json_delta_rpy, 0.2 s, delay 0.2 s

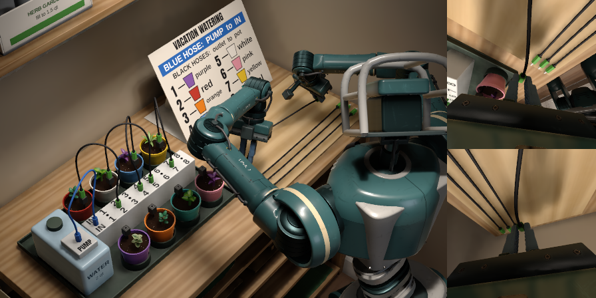R 567 -291 84, 10 -47 -87, 98 20 1, 14. L 460 62 91, -22 30 -93, -81 -59 0, 14. Base. Camera -671 911 1488, 60 -41 -69, -56 -83 1

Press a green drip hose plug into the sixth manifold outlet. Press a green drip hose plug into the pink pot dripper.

{"right": {"position": {"x": -7.0, "y": 22.4, "z": 6.1}, "rotation": {"roll": 3.7, "pitch": 0.4, "yaw": -1.3}, "grip": 0.00}, "left": {"position": {"x": 0.3, "y": 11.0, "z": 9.2}, "rotation": {"roll": -4.0, "pitch": -3.7, "yaw": 5.9}, "grip": 0.00}}
